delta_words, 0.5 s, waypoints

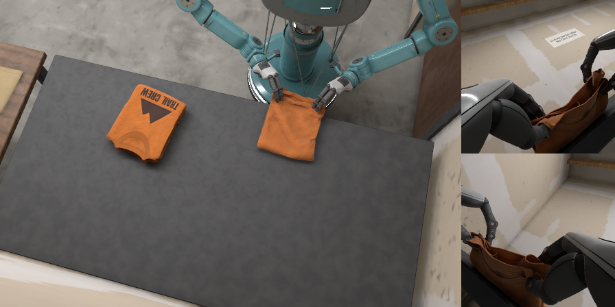R 135 1484 685, 33 44 -83, 11 -90 -43, 5, tips 16 38 122, 21 58 124, 4 59 124. L 264 1483 651, -65 44 -62, 28 90 34, 5, tips 16 -38 123, 21 -57 125, 4 -59 124. Base. Camera 1528, -2 95 31, 100 2 0

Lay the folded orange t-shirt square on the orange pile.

R up 56 near 1 tipaway 17 tipright 3 close 5t501511496i499492497m499495498 L up 57 tipaway 17 tipright 3 close 5t501486495i499510496m500504498
